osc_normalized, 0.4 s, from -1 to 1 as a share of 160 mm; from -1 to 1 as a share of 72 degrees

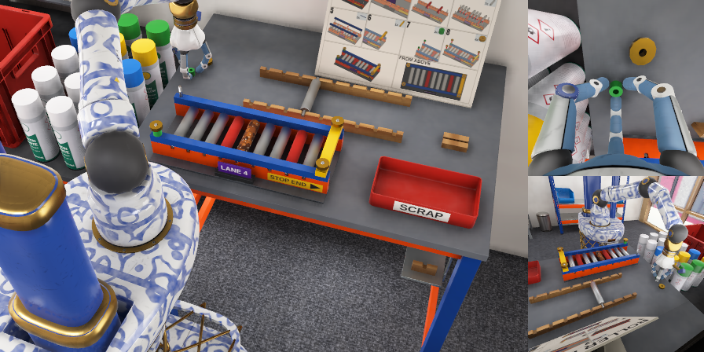R 625 156 16, -1 0 -100, -36 -93 0, 25, tips 0 -20 146, 18 10 146, -18 10 146. Base. Camera -529 -518 1077, 61 25 -75, 36 -93 -1

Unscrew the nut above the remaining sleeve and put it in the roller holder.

[-0.003, -0.003, 0.113, 0.000, 0.000, -0.003, 0.46, 0.000, -0.042, 0.006, 0.033, 0.019, 0.006, -0.035, 0.021, 0.006, 0.000, 0.000, 0.000]
